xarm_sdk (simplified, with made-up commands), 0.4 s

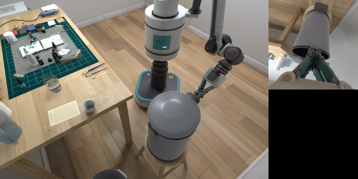R 617 232 69, 49 -50 -72, 71 70 0, 0. Camera 1162 54 729, -62 -17 -76, -21 98 -5
arm.set_servo_cartesian([617.1, 231.6, 69.3, -179.8, 44.1, 134.9])
arm.set_gripper_position(0)

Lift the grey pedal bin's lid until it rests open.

arm.set_servo_cartesian([635.8, 211.8, 154.3, -180.0, 37.4, 134.7])
